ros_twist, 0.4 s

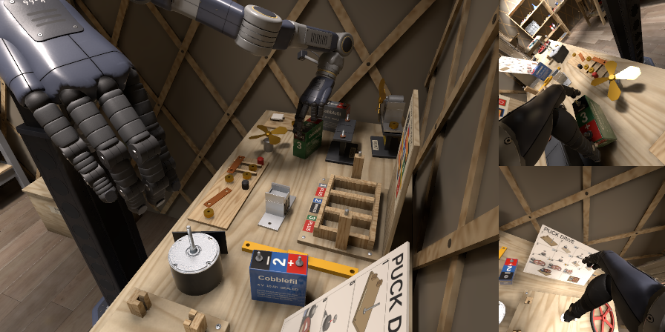R 439 -349 416, 1 1 -100, 95 -30 1, 96, tips 15 -12 123, 21 106 124, 4 106 125, -13 107 122, -28 104 102. L 463 361 101, -1 0 -100, 31 95 0, 96, tips 14 19 121, 22 -111 122, 4 -115 124, -10 -40 66, -21 -39 60. Base. Camera 642 -532 574, -32 75 -57, 93 36 -5

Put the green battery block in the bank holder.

right_twist: {linear: {x: 0.000, y: 0.000, z: 0.000}, angular: {x: 0.00, y: 0.00, z: 0.00}}
right_gripper: {position: 0.096}
right_thumb: {thumb_x: 0.000, thumb_y: 0.000, thumb_z: 0.000}
right_index: {index_x: 0.000, index_y: 0.000, index_z: 0.000}
right_middle: {middle_x: 0.000, middle_y: 0.000, middle_z: 0.000}
right_ring: {ring_x: 0.000, ring_y: 0.000, ring_z: 0.000}
right_little: {little_x: 0.000, little_y: 0.000, little_z: 0.000}
left_twist: {linear: {x: 0.000, y: 0.000, z: -0.025}, angular: {x: 0.00, y: 0.00, z: 0.00}}
left_gripper: {position: 0.096}
left_thumb: {thumb_x: 0.000, thumb_y: 0.000, thumb_z: 0.000}
left_index: {index_x: 0.000, index_y: 0.000, index_z: 0.000}
left_middle: {middle_x: 0.000, middle_y: 0.000, middle_z: 0.000}
left_ring: {ring_x: 0.000, ring_y: 0.000, ring_z: 0.000}
left_little: {little_x: 0.000, little_y: 0.000, little_z: 0.000}
cmd_vel: {linear: {x: 0.000, y: 0.000}, angular: {z: 0.000}}
